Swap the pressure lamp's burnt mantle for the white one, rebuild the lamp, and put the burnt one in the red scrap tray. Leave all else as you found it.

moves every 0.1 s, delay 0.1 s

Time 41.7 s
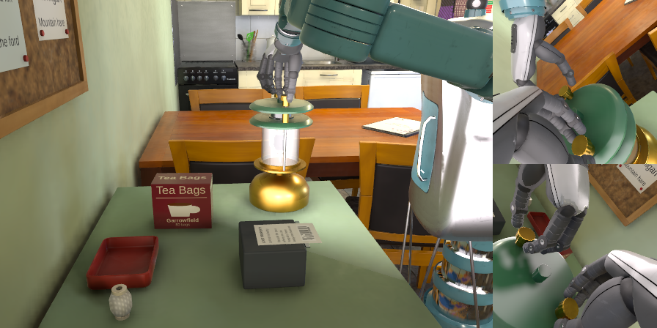C519 R521539513500600501407500463027t515526624i524568626m506568625e587488581 L524539483500600499512499401026t515474624i524432625m506432626e532499388

R499500499499554501500 L498502500500554500500
R500499499500558501500 L499501500500558500500
R500499500500552501500e480480455 L500500501500551500500
R500500500500530500500 L501500501500530500500
R500500500500510500500
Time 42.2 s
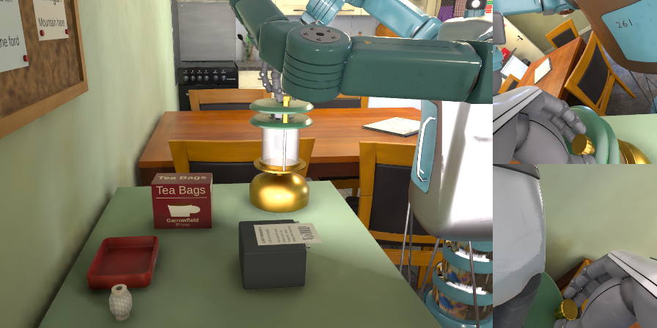C519 R521539512499600501414499552027t515526624i524568626m506568625e579476563 L523539483501600500428501430027t515474624i524432625m506432626e526515405

hold
hold
hold
L499500500500500500500
hold
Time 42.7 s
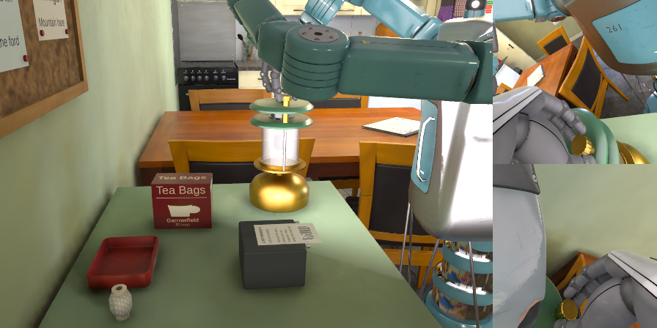C519 R521539512499600501416499554027t515526624i524568626m506568625e579475560 L523539483500600500426500433027t515474624i524432625m506432626e526515408

R501500499
hold
hold
hold
R499500501500499499500t500504500i500495500m500495500 L501500501500499500500t500496500i500503500m500505500
Rt500505500i500494500 Lt500495500i500504500
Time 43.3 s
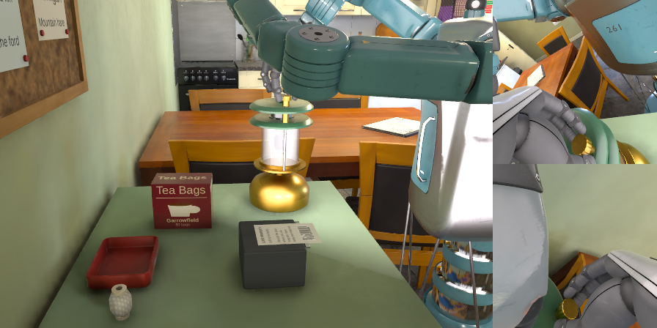C519 R521539512499600501416499554027t515526624i524568626m506568625e578475560 L523539483500600500426500433026t515474624i524432625m506432626e526515408

R499500501499499499500i500494500m500495500 L501500500500498501500m500506500
R500500500499498500500t500499500i500498500 Lt500501500i500504500m500502499
R500500500500498500500t500505499i499497499m500498499 L500500500500498500500t500501500i500504500m500501499
R500501500500496500500t501512497i499494498m500495498 L500500500500496499500t501494498i499501499m500504498
R500501500500486500500t501516495i499492497m500494497 L500500499500486500500t501487497i499503499m500506498
